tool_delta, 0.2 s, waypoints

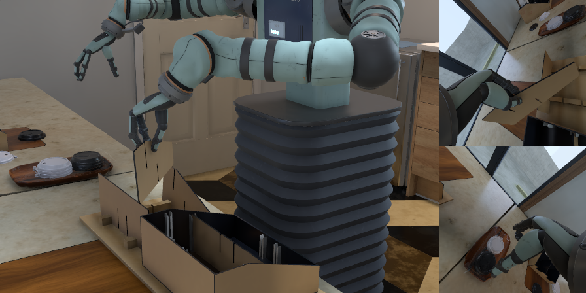R -323 279 1513, 0 100 0, -85 0 -52, 81, tips 13 -10 103, 18 89 104, 3 90 105. L -129 321 1023, 0 100 3, 99 1 -16, 0, tips 13 -33 104, 21 -43 106, 3 -44 105. Base. Camera 556, 0 30 95, 100 0 0

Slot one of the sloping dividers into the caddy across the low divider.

R500500500500500500500t500500500 L483535500503502528500t501484493i497508497m500506498 B500500500
